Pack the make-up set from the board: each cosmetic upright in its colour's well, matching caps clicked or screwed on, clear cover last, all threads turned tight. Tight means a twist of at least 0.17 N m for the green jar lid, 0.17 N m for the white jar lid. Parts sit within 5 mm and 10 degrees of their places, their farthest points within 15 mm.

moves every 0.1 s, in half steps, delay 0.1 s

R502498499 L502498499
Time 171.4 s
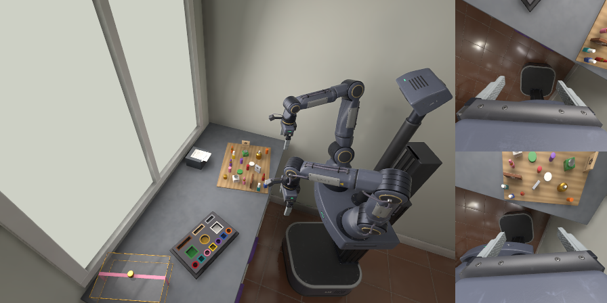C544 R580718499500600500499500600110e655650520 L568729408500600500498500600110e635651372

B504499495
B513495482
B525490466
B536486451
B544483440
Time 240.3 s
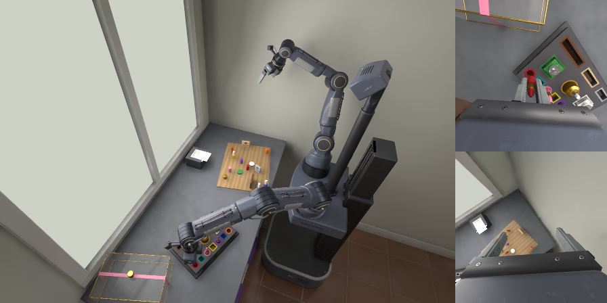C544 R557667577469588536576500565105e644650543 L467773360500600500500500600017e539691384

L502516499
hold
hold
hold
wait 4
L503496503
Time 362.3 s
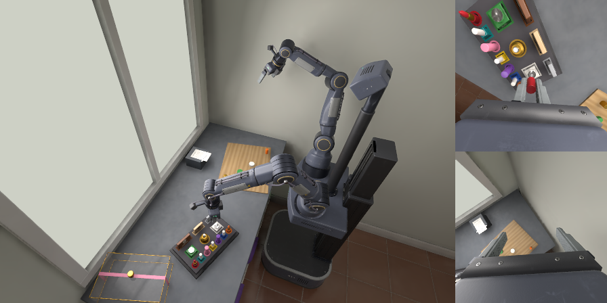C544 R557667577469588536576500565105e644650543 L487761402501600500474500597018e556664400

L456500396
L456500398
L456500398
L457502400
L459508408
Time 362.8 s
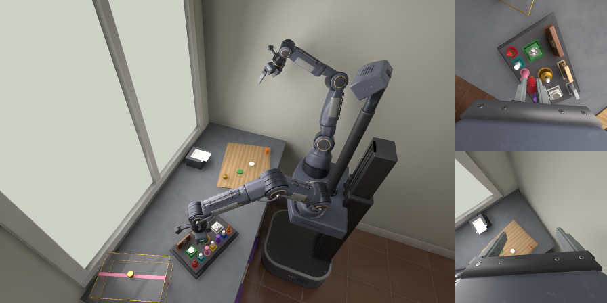C544 R557667577469588536576500565105e644650543 L475761375501600501474500597018e547675392

L465516419
L476520442
L490518474
L498510494
L501504502
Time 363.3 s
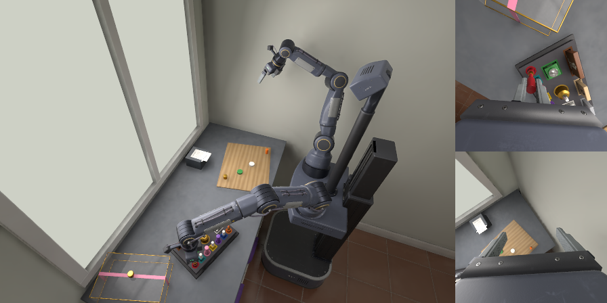C544 R557666577469588536576500565105e644650543 L468766359501600500474500597018e539690386

hold
L502498501
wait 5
L505498503
hold
L505496503
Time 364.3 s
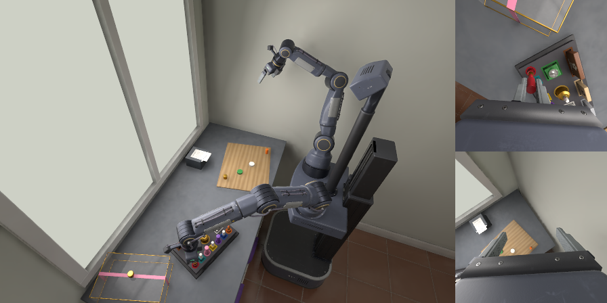C544 R557667577469588536576500565105e644650543 L468766359500600500474500597018e539690386

hold
hold
L502512499500498500500
L501526498
L501534498
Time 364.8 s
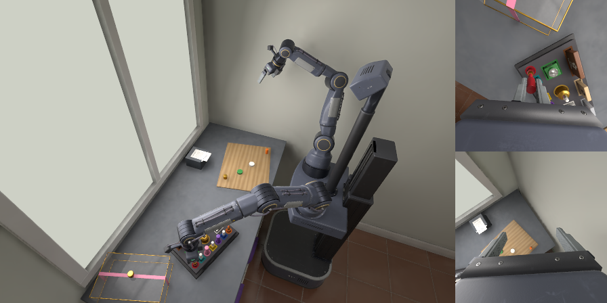C544 R557667577469588536576500565105e644650543 L468767360500600500474500596018e539690386

L502534499
L502532501
L502528501
L502526501
L502526501
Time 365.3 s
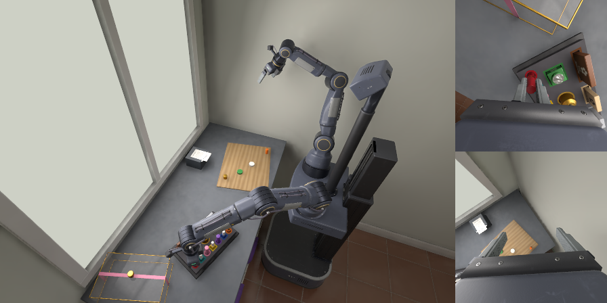C544 R557667577469588536576500565105e644650543 L468776359501600500473500596018e538693385

L502530501
L502540501500500500500
L502540501
L502538501
L502524501
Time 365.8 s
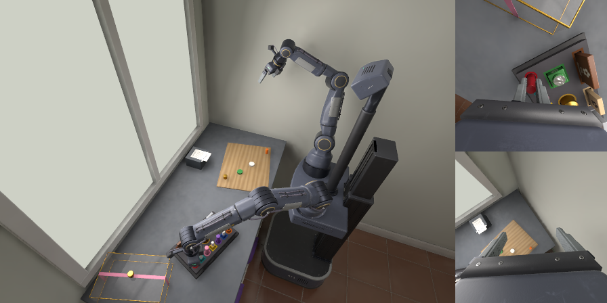C544 R558667577469588536576500565105e644650543 L468777359499600500473500596018e537694385

L502506501
L502492501
L502482501
L502480501
L504486501
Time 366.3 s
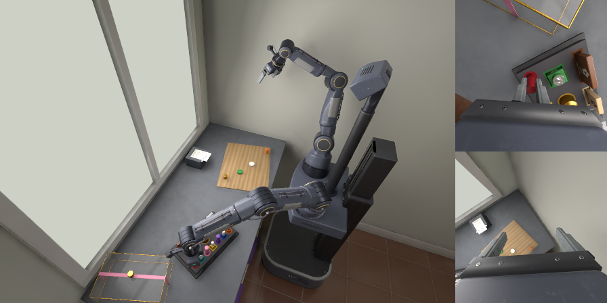C544 R557667577470588536576500565105e644650543 L468776359500600500473500596018e538693385

hold
hold
hold
L502508501
L502516501
hold
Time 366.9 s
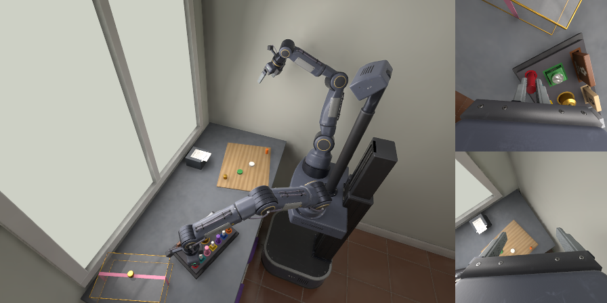C544 R557666577469588536576500565105e644650543 L468775359500600500473500596018e538692385

L502502501
hold
hold
L502498501500500500519
hold
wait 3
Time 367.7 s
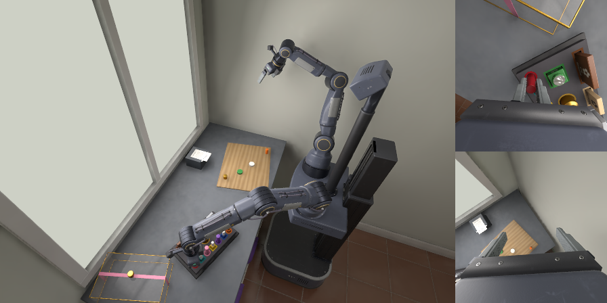C544 R557666577469588536576500565105e644650543 L468777359500600500473500596026e538693385

hold
L502482499
L502452501
L513434521
L531440553
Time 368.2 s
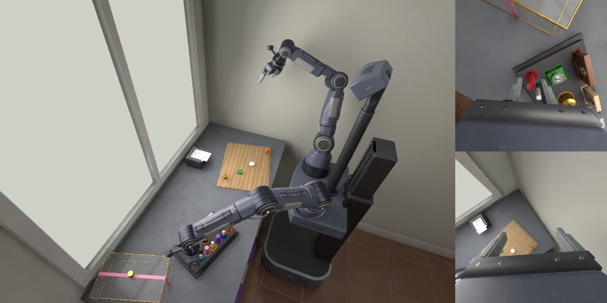C544 R557667577470588536576500565105e644650543 L468773359500600500473500596037e539691386

L548454582500502500500
L554474594500504500500
L555488598500504500500e543438524
L553494599500506500500
L554496601502506499500
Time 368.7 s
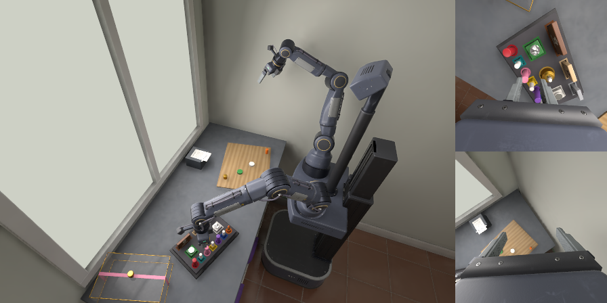C544 R557667577470588536576500565105e644650543 L479764380500600500475500597037e549673393

L555498598502506499500
L555498598500506500500
L555498598500506500500
L553498597500506500500
L554500601502508499500
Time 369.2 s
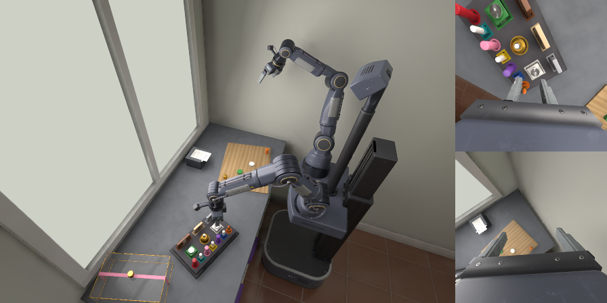C544 R557667577470588536576500565105e644650543 L493763406499600500481500598037e559662399

L556500600501508498500
L556498600499506498500
L555498598500506500500
L553498597500506500500
L553500597500506500500
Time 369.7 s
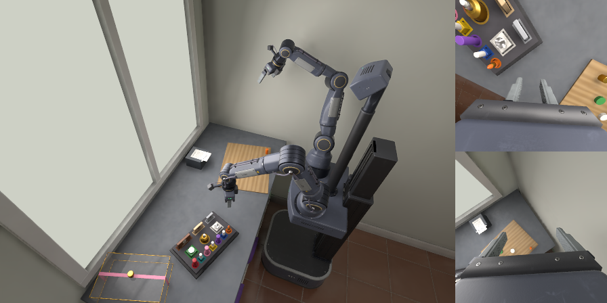C544 R557667577470588536576500565105e644650543 L507763432500600500487500599037e564657406

L553500597502506499500
L555500598502506499500
L555498596500506500500
L555498596500506500500
L553500599502508499500
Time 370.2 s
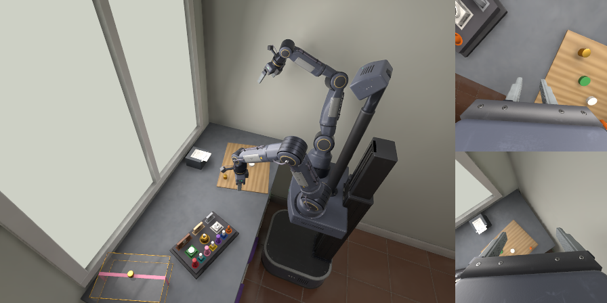C544 R557667577470588536576500565105e644650543 L520763458500600499492501600037e565656417

L553500597502508499500
L553498597500506500500
L554498594500506500500
L555500596502506499500
L552500595502506499500
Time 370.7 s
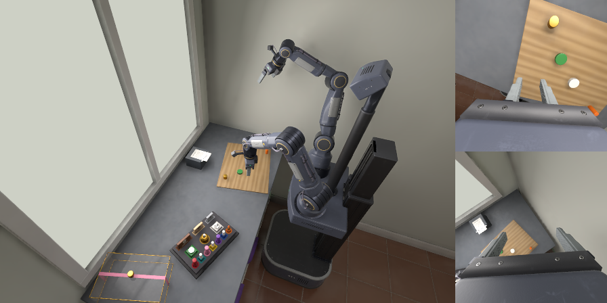C544 R557667577469588536576500565105e644650543 L534763485500600499499501600037e565657432

L553500599500506500500e503518564
L553498599501506502500
L555498596501506502500
L555498596502506499500
L555500596502508499500
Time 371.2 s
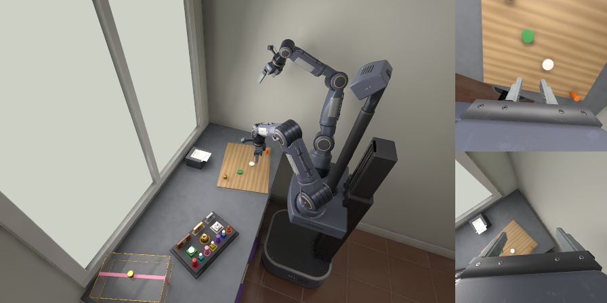C544 R557667577469588536576500565105e644650543 L548763511499600499504501600037e568661449

L552502595502508499500
L552504595500506500500
L555512596500504500500
L551524591502504499500
L542540575
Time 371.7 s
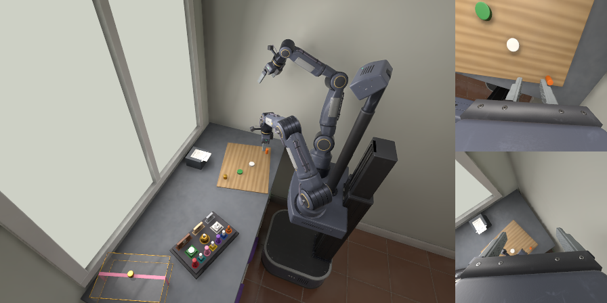C544 R557667577469588536576500565105e644650543 L562765537500600499510501600037e573670469

L528556552502502501500
L517556528
L507536510
L502516499
hold
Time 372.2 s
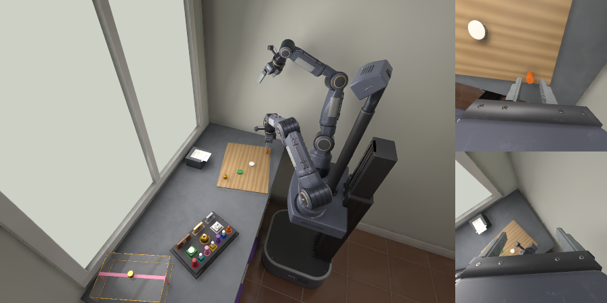C544 R557667577469588536576500565105e644650543 L569777550500600500511500599037e577682481

L499500496500500500500
hold
hold
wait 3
L499500496
hold
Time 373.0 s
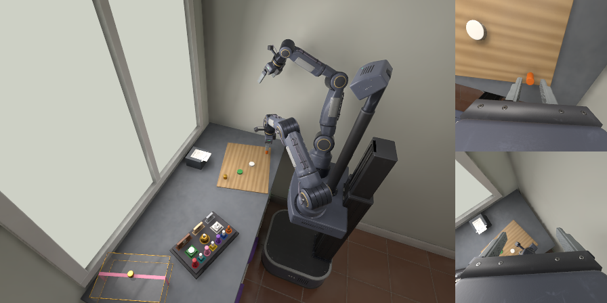C544 R557667577469588536576500565105e644650543 L569778550500600500511500599037e577682481

L499498496
hold
hold
L505516496
L509532495500502500500
L508538493
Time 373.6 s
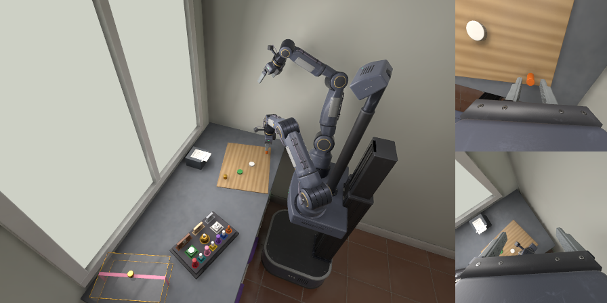C544 R557667577469588536576500565105e644650543 L569779550500600500511500599037e577682482

L503532497
L499522498
L499512498
L501504498
hold
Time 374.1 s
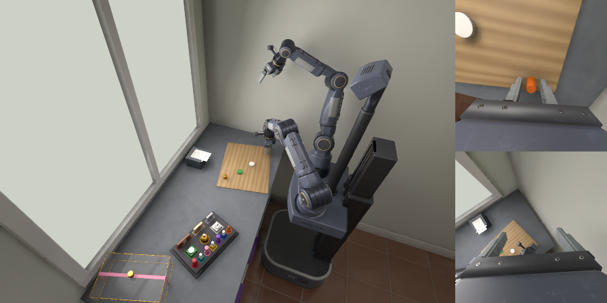C544 R557667577469588536576500565105e644650543 L569787549500600500512500599037e576685484

hold
hold
hold
L501498498500500500463
hold
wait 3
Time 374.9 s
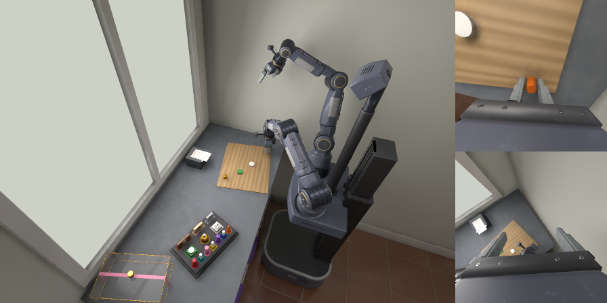C544 R557667577469588536576500565105e644650543 L570787549500600500512500599020e576686484

hold
L499484498
L499458496
L496430489e493464471
L492412475500498500500
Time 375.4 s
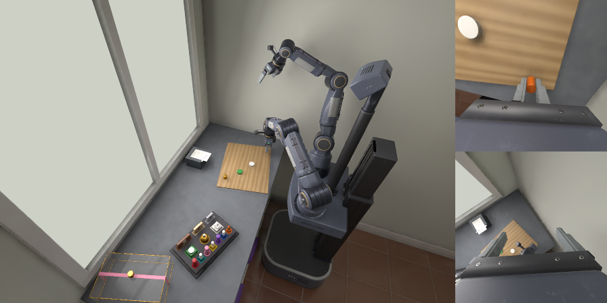C544 R557667577469588536576500565105e644650543 L569781549500600500512500599018e577684483

L482410453
L473424433499498498500
L466444416500496500500
L461466405
L459482402498498501500
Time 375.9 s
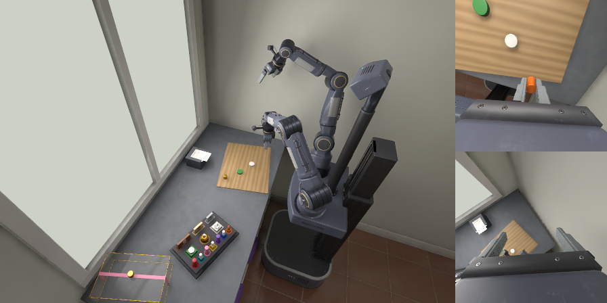C544 R557667577469588536576500565105e644650543 L563762533500600500510500600018e574668467

L456492398498498499500
L457498400499496498500
L456500398500496500500
L458498398
L459498400500498500500
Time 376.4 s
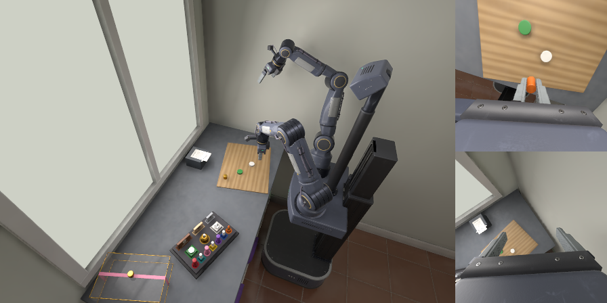C544 R557667577469588536576500565105e644650543 L551761507500600500507500600018e569659447

L458498398500496500500
L458498396
L458498398498496501500
L456500398
L457500402
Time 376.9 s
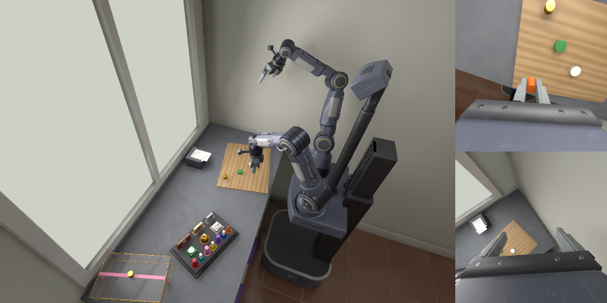C544 R557667577469588536576500565105e644650543 L540761480500600500504500600018e569654428

L459500400500498500500
L459498400500496500500
L456498398500496500500
L458498398498496501500
L458500398
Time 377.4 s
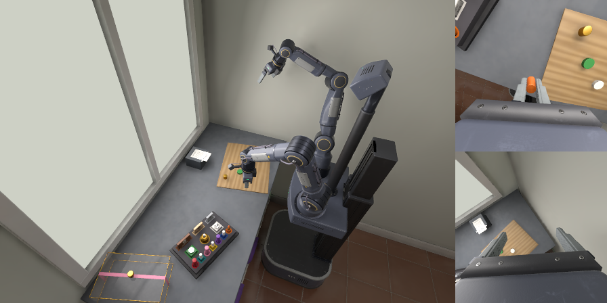C544 R557667577469588536576500565105e644650543 L528761454500600500502500600018e571653412

L459500400500498500500
L456498398500496500500
L457498400
L459500400498496501500
L459502402
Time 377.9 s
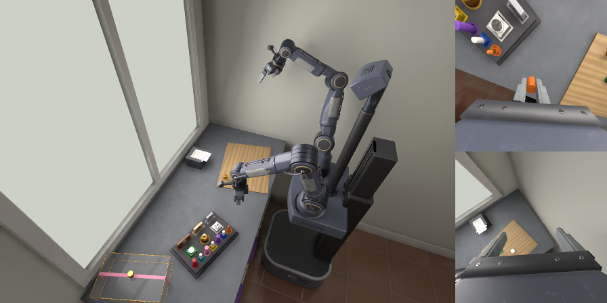C544 R557667577469588536576500565105e644650543 L517761427500600500499500600018e572653403

L459504400
L462510409
L468516422501498502500
L480520448
L490518476
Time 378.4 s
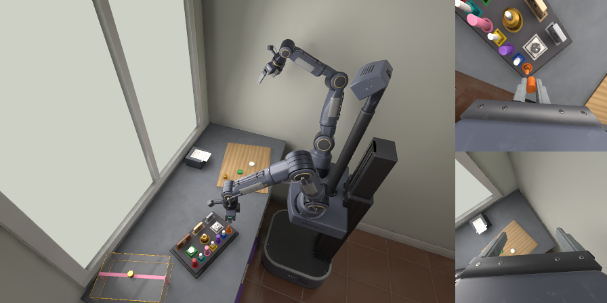C544 R557667577469588536576500565105e644650543 L507764403500600500497500600018e568656398

L498512494
hold
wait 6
L502500501
hold
hold
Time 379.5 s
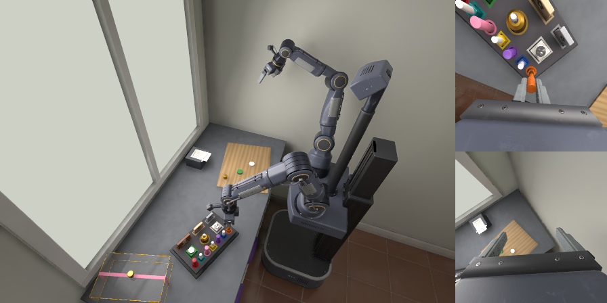C544 R557667577469588536576500565105e644650543 L506766402500600500497500600018e566658397

L504498501
hold
L502500499
L502512499
L502526501
L502534501
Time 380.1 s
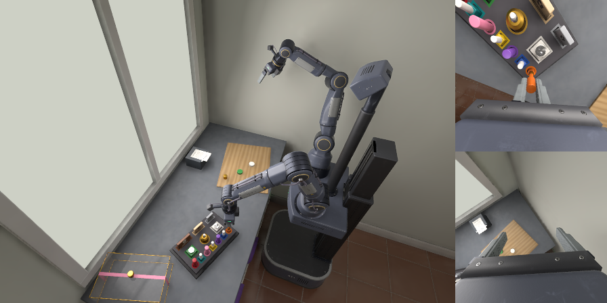C544 R557667577469588536576500565105e644650543 L506767402500600500497500600018e566658397

L502536499
L501532498
L502528499
L502524499
L502524499
